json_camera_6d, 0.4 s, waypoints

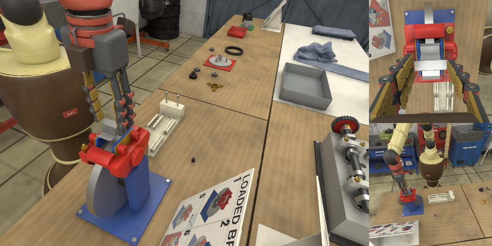R -154 -11 436, -7 75 65, -92 -30 25, 55. Base. Camera 605, 7 -76 -65
{"arm": {"position": [-0.154, -0.011, 0.436], "rotation": [-0.386, 0.583, -0.715, -0.920, -0.301, 0.251], "gripper": 0.055}, "base": [0.000, 0.000, 0.000]}

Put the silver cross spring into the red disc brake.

{"arm": {"position": [-0.154, -0.006, 0.441], "rotation": [-0.386, 0.583, -0.715, -0.920, -0.301, 0.252], "gripper": 0.046}, "base": [0.000, 0.000, 0.000]}
